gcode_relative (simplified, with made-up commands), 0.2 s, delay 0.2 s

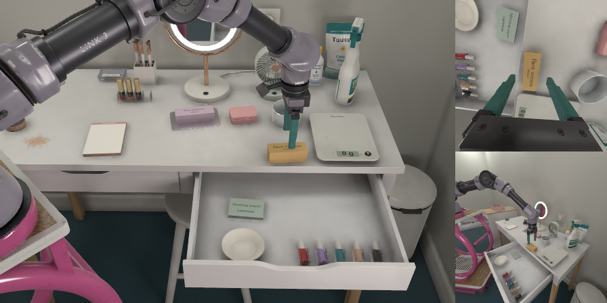R 961 -159 830, 0 0 -100, 63 77 0, 68. Camera 153 -772 1606, 53 56 -64, 72 -69 -1

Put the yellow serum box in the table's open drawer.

G91 G1 X0.1 Y0.3 Z-24.5 A0.0 B0.2 C-0.1 S59.8
